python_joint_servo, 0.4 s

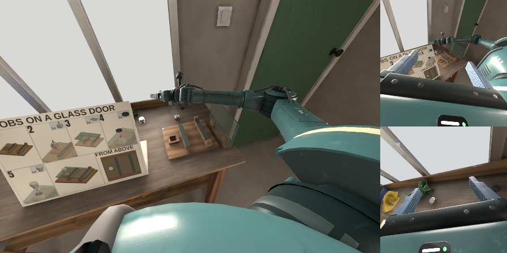R joints 73 46 -83 91 20 -35 -99, 683 -193 175, 90 22 -38, 13 -96 -25, 110. L joints 26 49 57 137 -54 93 3, 245 267 444, 54 -82 -18, -84 -54 -9, 110. Torso joints 355. Base. Head -28 44. Camera 102 -39 508, 64 -34 -69, -47 -88 0
right.servo_j([1.276, 0.796, -1.454, 1.588, 0.355, -0.610, -1.725])
right.gripper.move(0.110)
left.servo_j([0.447, 0.853, 0.993, 2.398, -0.936, 1.629, 0.057])
left.gripper.move(0.110)
torso.move(0.355)
base.move(0.000, 0.000, 0.000)
head.move(-0.491, 0.760)

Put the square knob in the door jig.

right.servo_j([1.352, 0.776, -1.648, 1.585, 0.531, -0.860, -1.805])
head.move(-0.488, 0.760)
